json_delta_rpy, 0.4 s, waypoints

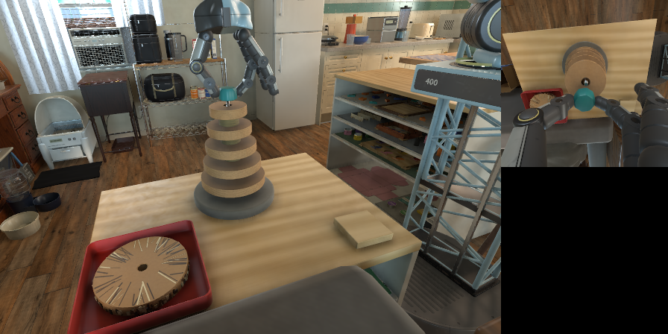R 758 -119 301, 0 1 -100, -98 20 0, 32, tips 0 -29 175, 30 96 176, 0 26 177, -30 97 176. Base. Camera 962 481 431, -34 -82 -46, -91 40 -3

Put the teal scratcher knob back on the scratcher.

{"arm": {"position": {"x": -3.3, "y": -10.9, "z": 0.3}, "grip": 0.11, "thumb": {"thumb_x": 0.0, "thumb_y": 25.8, "thumb_z": -10.1}, "index": {"index_x": 0.0, "index_y": 0.3, "index_z": -0.6}, "middle": {"middle_x": 0.0, "middle_y": -39.9, "middle_z": -18.9}, "ring": {"ring_x": 0.0, "ring_y": 0.3, "ring_z": -0.1}}}
